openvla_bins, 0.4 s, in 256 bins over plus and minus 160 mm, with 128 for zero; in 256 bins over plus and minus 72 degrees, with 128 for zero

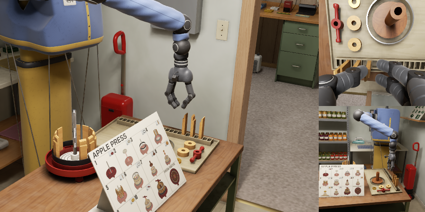R 92 -10 2057, -1 93 36, -89 -17 42, 14, tips 0 -19 176, 15 18 178, -15 18 178. Camera 948, 5 -93 -37

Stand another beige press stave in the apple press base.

149 141 154 128 125 127 24 128 128 128 128 128 128 128 128 128
